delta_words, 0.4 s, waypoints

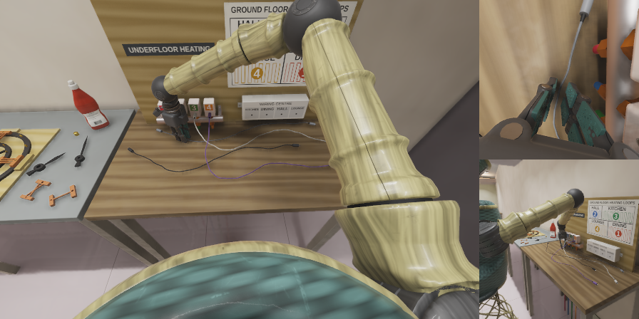R -249 573 629, 3 100 6, 40 -7 91, 20. Base. Head -12 49. Camera 594, 0 76 65, 100 0 0

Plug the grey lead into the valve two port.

R down 1 tipaway 0 close 20 B500500500 E501500
